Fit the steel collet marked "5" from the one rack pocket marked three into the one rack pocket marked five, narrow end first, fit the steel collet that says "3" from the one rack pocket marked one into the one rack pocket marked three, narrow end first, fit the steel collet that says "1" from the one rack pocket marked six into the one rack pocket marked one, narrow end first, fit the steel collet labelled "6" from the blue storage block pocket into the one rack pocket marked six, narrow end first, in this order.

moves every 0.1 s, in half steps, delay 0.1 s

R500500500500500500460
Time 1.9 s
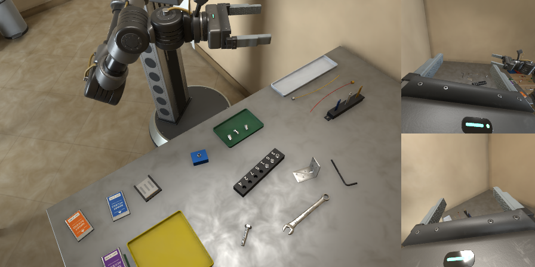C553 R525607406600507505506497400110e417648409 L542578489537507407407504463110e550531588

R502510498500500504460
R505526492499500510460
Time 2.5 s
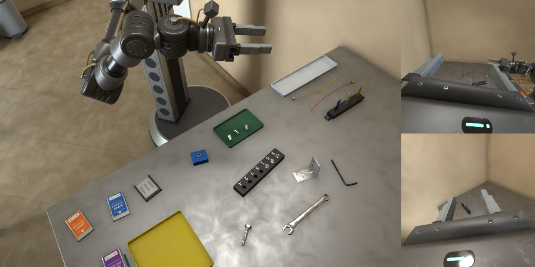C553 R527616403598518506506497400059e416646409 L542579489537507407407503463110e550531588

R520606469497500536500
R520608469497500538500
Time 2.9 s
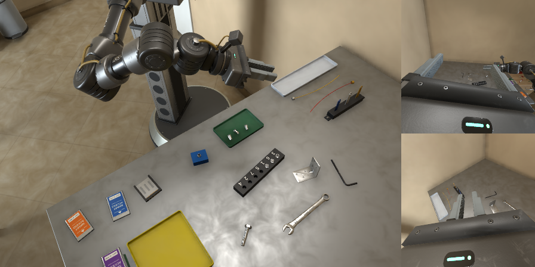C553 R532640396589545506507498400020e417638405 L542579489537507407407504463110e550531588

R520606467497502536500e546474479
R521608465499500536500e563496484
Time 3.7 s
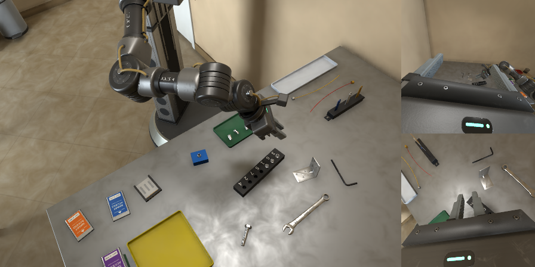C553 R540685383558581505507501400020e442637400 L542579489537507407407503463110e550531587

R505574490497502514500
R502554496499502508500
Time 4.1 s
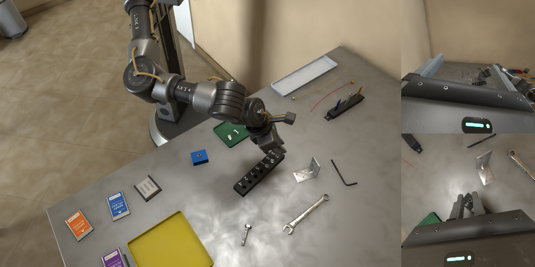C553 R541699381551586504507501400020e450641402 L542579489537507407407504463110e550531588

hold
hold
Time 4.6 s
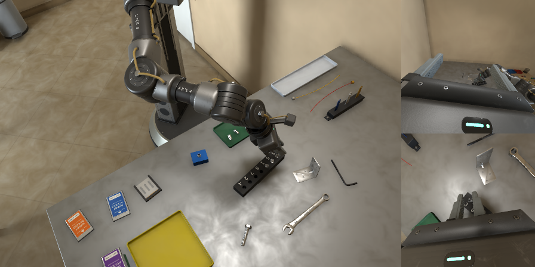C553 R541700381550586504507500400020e451641402 L542579489537507407407503463110e550531588

R498530504
R498530502
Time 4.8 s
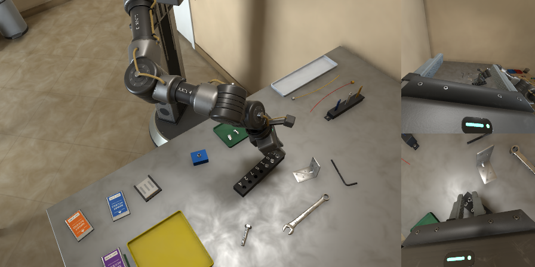C553 R541702381550586504507500400020e451642402 L542579489537507407407503463110e550532588

R498526500
R500522500
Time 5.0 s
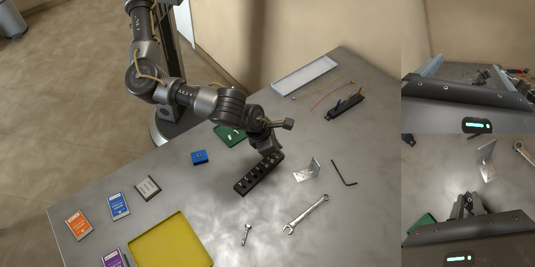C553 R541705381550586504507500400020e450643403 L542579489537507407407503463110e550532588

R500512502
hold
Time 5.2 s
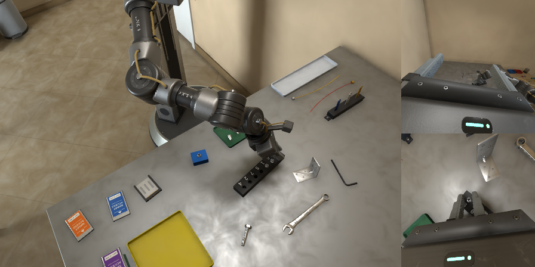C553 R541708381550586504507500400020e451644403 L542579489537507407407503463110e550531588

hold
R500500500500500500480
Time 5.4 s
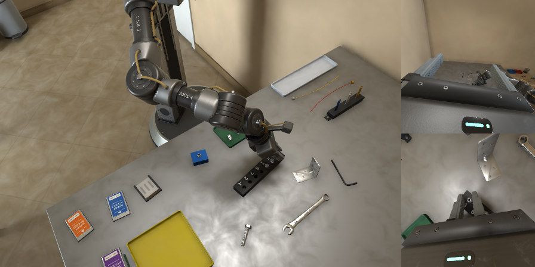C553 R541708382550586504507500400020e450645403 L542579489537507407407503463110e550531588

R500500500
hold
hold
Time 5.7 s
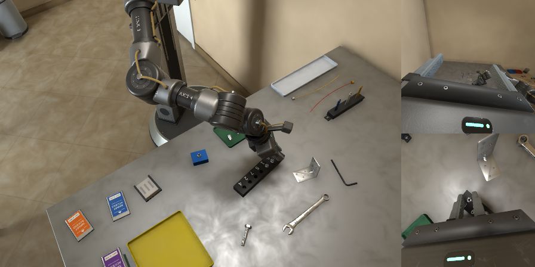C553 R541709382550586504507500400020e450645403 L542579489537507407407503463110e550531588

hold
hold
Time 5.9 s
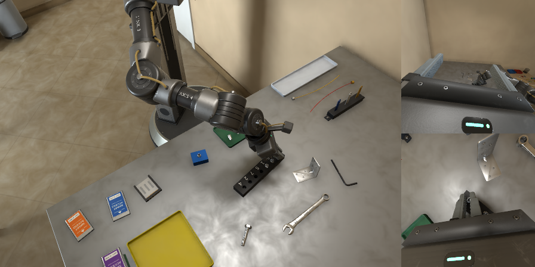C553 R541709381550586504507500400011e451645403 L542579489537507407407503463110e550531588

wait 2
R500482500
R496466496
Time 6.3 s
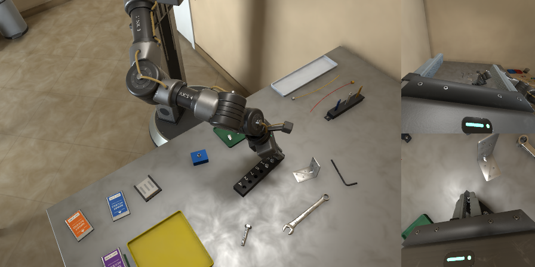C553 R541708382550586504507500400011e451645403 L542579489537507407407503463110e550531588

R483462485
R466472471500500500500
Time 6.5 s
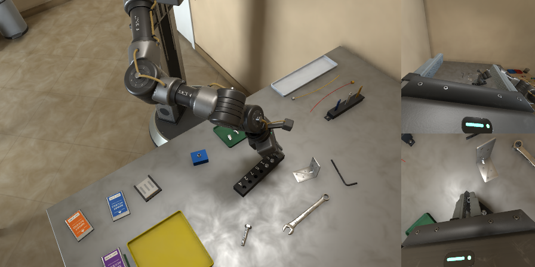C553 R540704381550586504507500400011e450643403 L542579489537507407407503463110e550531588

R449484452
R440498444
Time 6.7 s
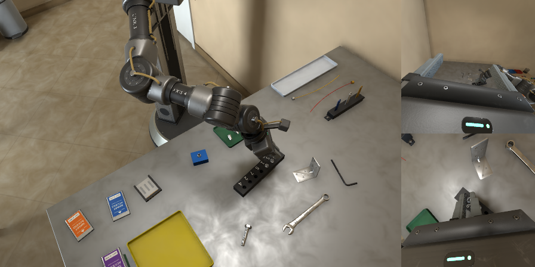C553 R536702377550586503507500400012e448641401 L542579489537507407407503463110e550532588

R449512454
R468518470
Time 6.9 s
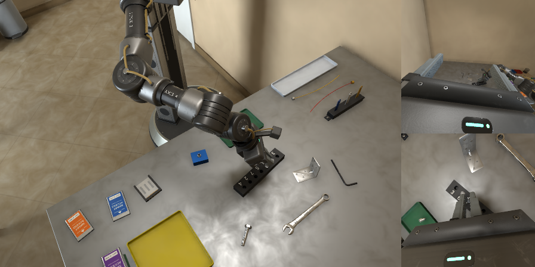C553 R531702373550586504507500400011e444638400 L542579489537507407407504463110e550532588

R487514487
hold
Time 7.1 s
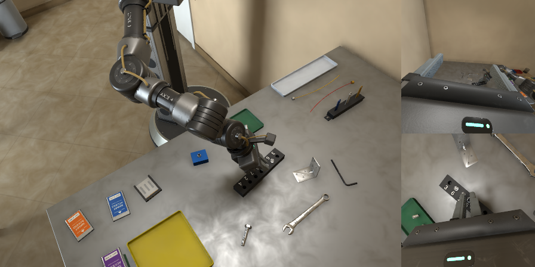C553 R528704369551586504507500400011e442638400 L541579489537507407407504463110e550532588

hold
hold
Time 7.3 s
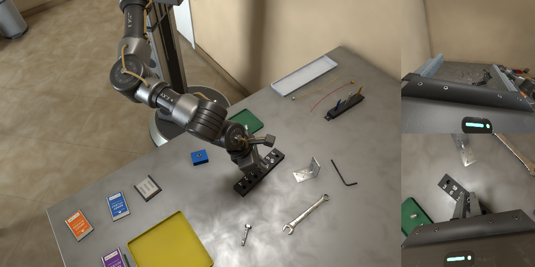C553 R527704369550586504507500400011e442638400 L542579489537507407407503463110e550531588

hold
R498508500
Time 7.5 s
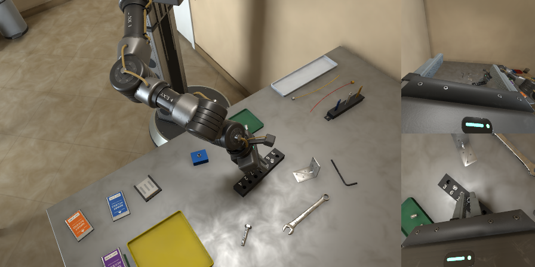C553 R527704369550586504507500400011e442638400 L542579489537507407407503463110e550531588

R500518500
R500522502
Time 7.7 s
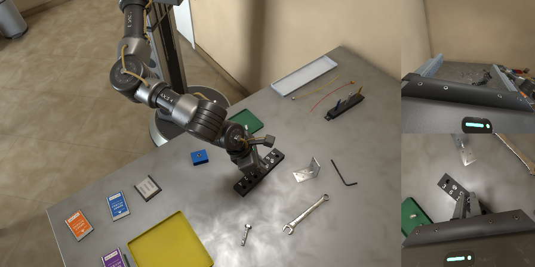C553 R527705369550586504507500400011e442638400 L542579489537507407407504463110e550531588

R500518502
R500510502
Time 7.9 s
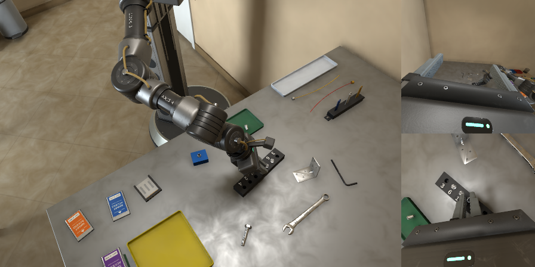C553 R527707369550586504507500400011e443639401 L542579489537507407407503463110e550531588

R500504500
R500500500
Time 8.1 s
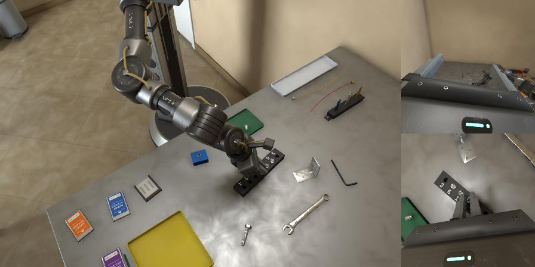C553 R527709369550586504507500400011e443640401 L542579489537507407407504463110e550531588

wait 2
R500500500500500500510
hold
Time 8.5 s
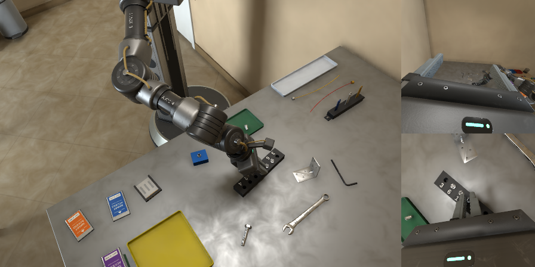C553 R527709369550586504507500400011e443640401 L542579489537507407407503463110e550531588

hold
hold
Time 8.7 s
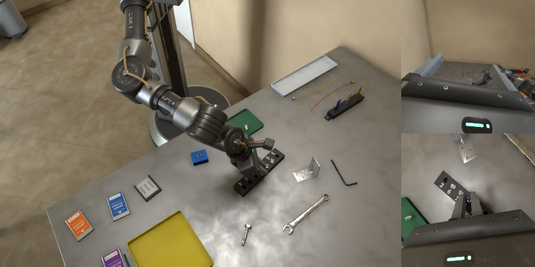C553 R527709369550586504507500400020e443640401 L542579489537507407407503463110e550531588

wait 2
R500486500
R502474502
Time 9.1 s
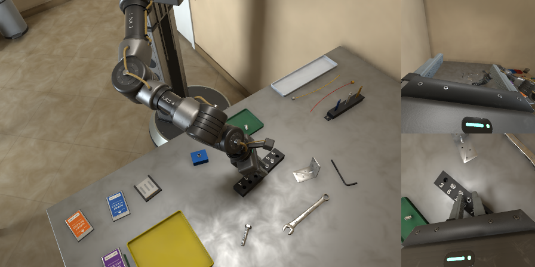C553 R527709369550586504507500400021e443640401 L542579489537507407407503463110e550531588

R509470509
R519476519
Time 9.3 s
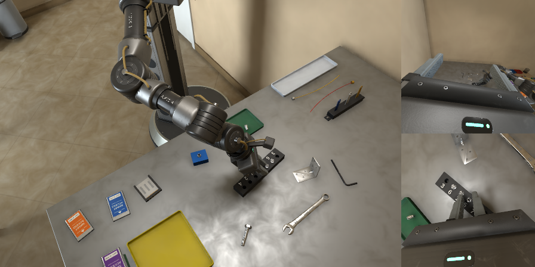C553 R527706369550586504507500400021e442639401 L542579489537507407407503463110e550531588

R523486522
R521496520
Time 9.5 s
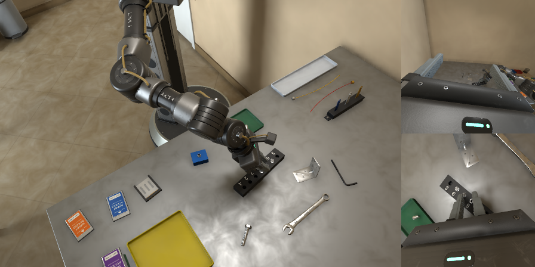C553 R529704370550586503507500400021e443638400 L542579489537507407407504463110e550531588

R513502513
hold
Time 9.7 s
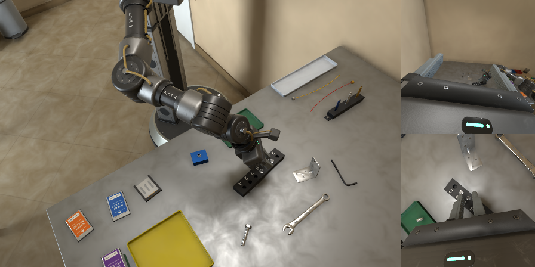C553 R531703373550586504507500400021e444638401 L542579489537507407407503463110e550531588

hold
hold
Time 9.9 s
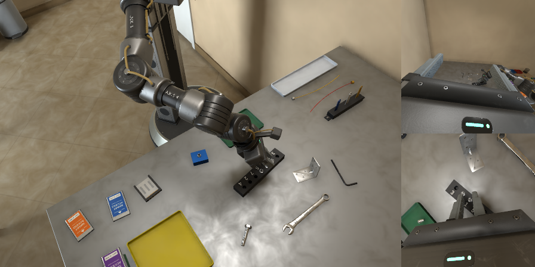C553 R532703373550586504507500400021e444639401 L542579489537507407407504463110e550531588

hold
R500510500
R500522498
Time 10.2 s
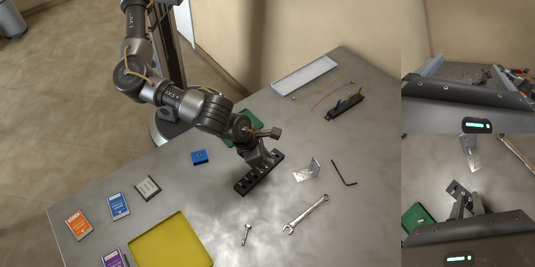C553 R532703373550586504507500400021e444639401 L542579489537507407407504463110e550531588

R498526500
R498522500
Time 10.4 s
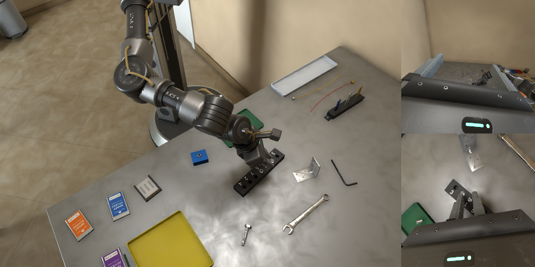C553 R532705373550586504507500400021e445640401 L542579489537507407407503463110e550531588

R500514500
hold
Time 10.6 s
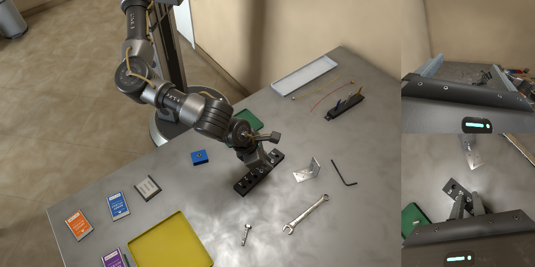C553 R531708373550586504507500400021e445641401 L542579489537507407407504463110e550531588

hold
R500500502500500500480
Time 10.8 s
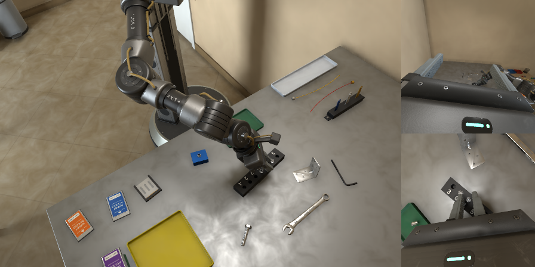C553 R532708373550586504507500400021e445641401 L542579489537507407407504463110e550531588

hold
hold
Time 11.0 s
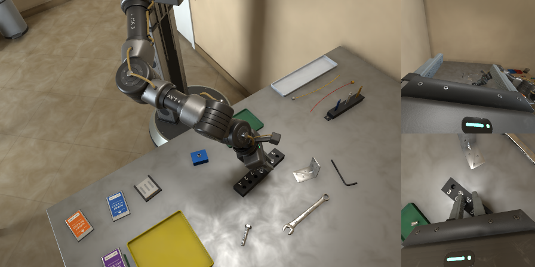C553 R532708373550586504507500400021e445641401 L542579489537507407407503463110e550531588

R500498500
hold
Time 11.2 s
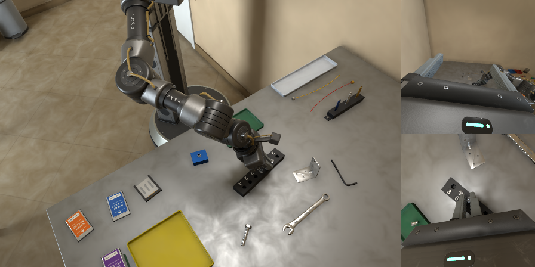C553 R532708373550586504507500400011e445641402 L542579489537507407407503463110e550531588

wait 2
R500486500
R502472502
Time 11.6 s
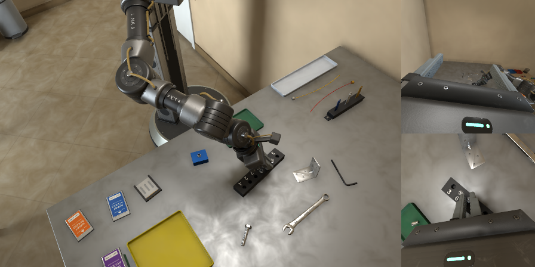C553 R532708373550586504507500400011e445641401 L542579489537507407407503463110e550531588

R509464509
R519470519
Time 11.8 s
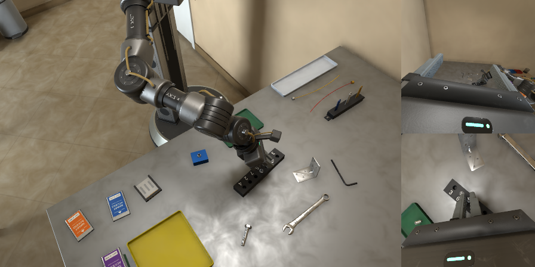C553 R532705373550586504507500400011e444640401 L542579489537507407407504463110e550531588

R534482532e520510505
R541496539
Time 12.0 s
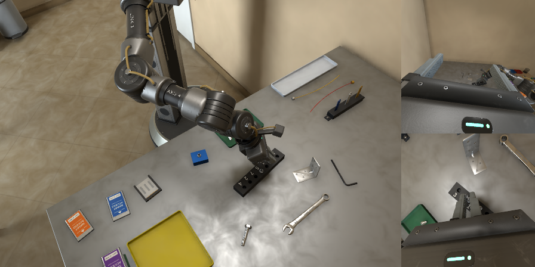C553 R533702375551586504507500400011e445639401 L542579489537507407407504463110e550531588

R536510535
R523516522
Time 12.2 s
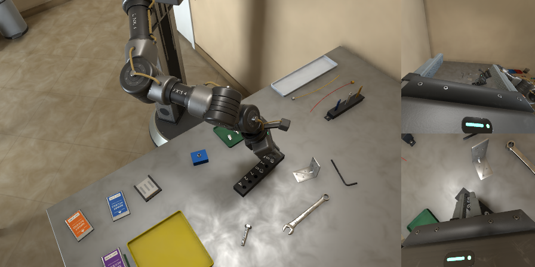C553 R539702380550586504507500400011e448641402 L542579489537507407407503463110e550531588

R509512511
hold
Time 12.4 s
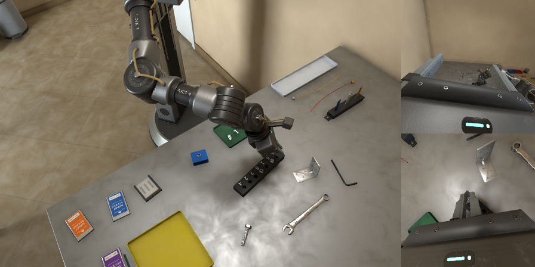C553 R541704381550586504507500400011e450642402 L542579489537507407407503463110e550531588

R500500500
hold
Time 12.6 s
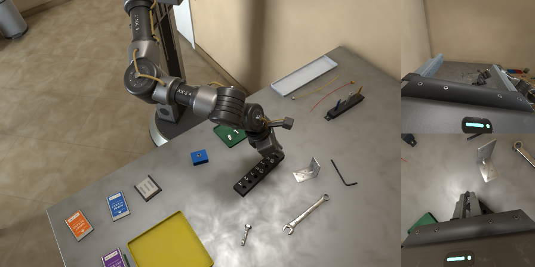C553 R541704381550586504507500400011e450643403 L542579489537507407407504463110e550531588

hold
hold
R500508500
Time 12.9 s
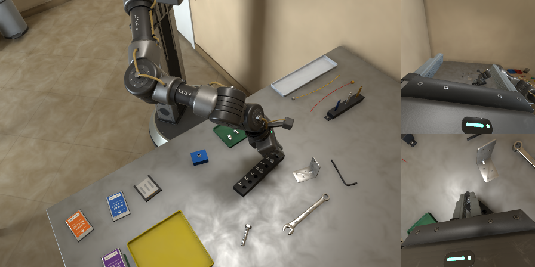C553 R541704381550586504507500400011e450643403 L542579489537507407407503463110e550531588

R500516500
R502522502
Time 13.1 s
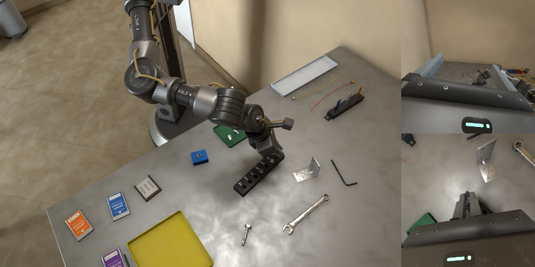C553 R541705381550586504507500400011e450643403 L542579489537507407407503463110e550531588

R502520502
R500512500
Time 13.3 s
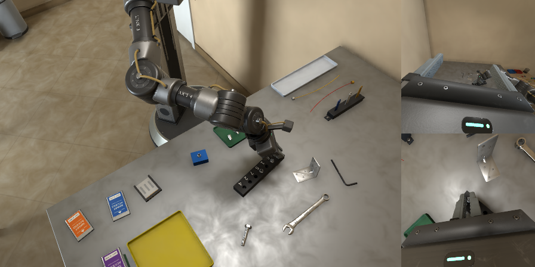C553 R541708382550586504507500400011e450644403 L542579489537507407407504463110e550531588

hold
hold
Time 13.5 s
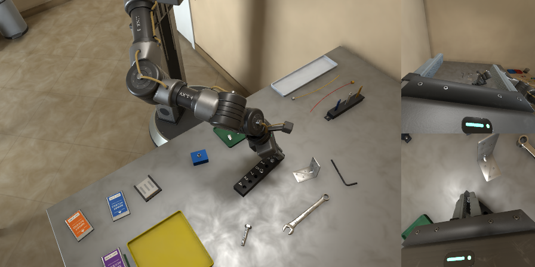C553 R541709381550586504507500400011e451645403 L542579489537507407407503463110e550531588

hold
R500500500500500500510
hold
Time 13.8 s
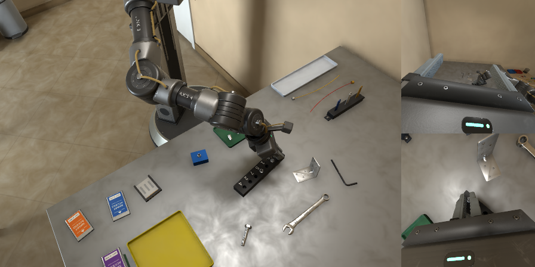C553 R541709381550586504507500400011e450644403 L542579489537507407407504463110e550531588

hold
hold
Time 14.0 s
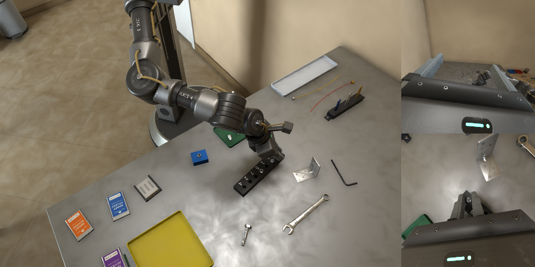C553 R541709381550586504507500400017e451645403 L542579489537507407407503463110e550531588

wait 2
R500486500
R498474500
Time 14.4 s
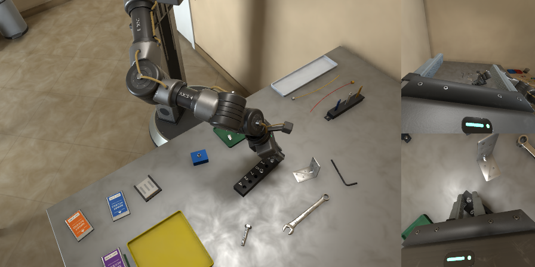C553 R541709381550586504507500400021e451645403 L542579489537507407407503463110e550531588

R491470491
R483476485
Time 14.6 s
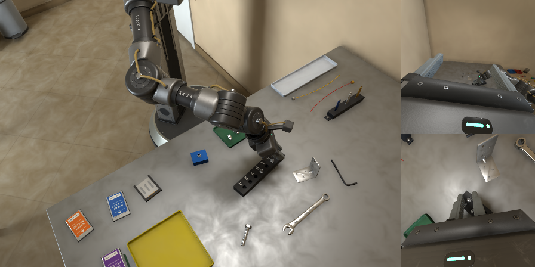C553 R541706381551586504507500400021e450643403 L542579489537507407407503463110e550531588

R477486480
R479496480
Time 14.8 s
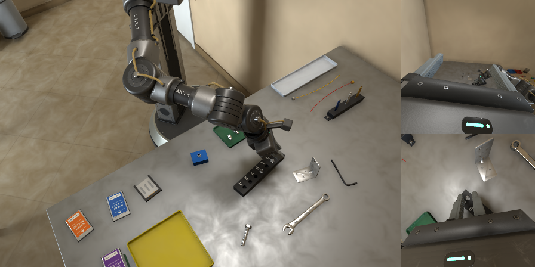C553 R540704380550586504507500400021e449642402 L542579489537507407407503463110e550531588

R487502489
R496500496
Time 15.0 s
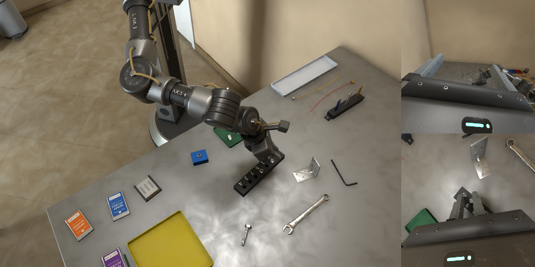C553 R537703378550586504507500400021e447641402 L542579489537507407407503463110e550531588

hold
hold
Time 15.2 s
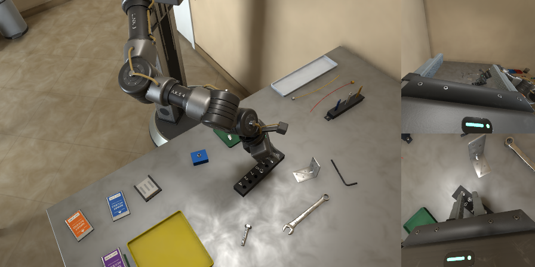C553 R536703377551586504507500400021e447641401 L542579489537507407407504463110e550531588

hold
R500512502
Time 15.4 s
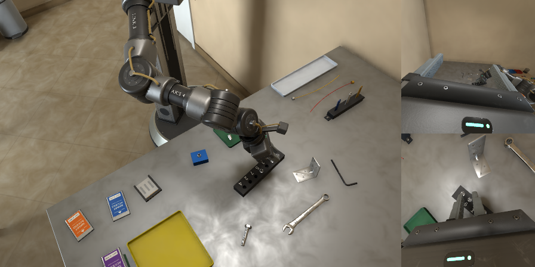C553 R536703377550586504507500400021e447640401 L542579489537507407407503463110e550531588

R500522502
R500526502
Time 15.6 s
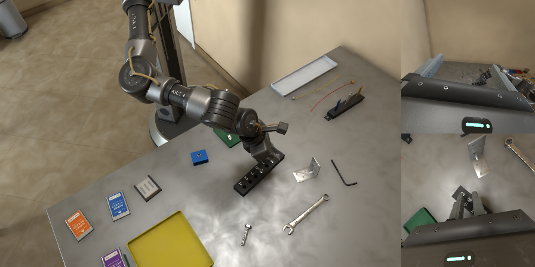C553 R536704377551586504507500400021e447641402 L542579489537507407407503463110e550531588

R500522500
R500514500
